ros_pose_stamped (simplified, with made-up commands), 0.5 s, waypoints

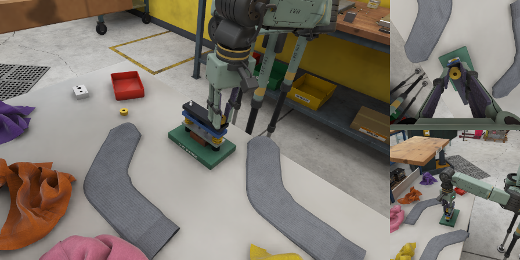R 600 357 128, 0 0 -100, 96 -29 0, 22. Base. Camera 959 652 480, -52 -55 -66, -77 64 7
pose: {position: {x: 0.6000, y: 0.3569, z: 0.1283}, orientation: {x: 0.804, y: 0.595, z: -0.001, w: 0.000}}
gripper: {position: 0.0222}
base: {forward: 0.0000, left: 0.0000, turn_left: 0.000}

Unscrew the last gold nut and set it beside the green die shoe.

pose: {position: {x: 0.6006, y: 0.3559, z: 0.1294}, orientation: {x: 0.380, y: 0.925, z: -0.001, w: 0.000}}
gripper: {position: 0.0182}
base: {forward: 0.0001, left: 0.0000, turn_left: 0.000}
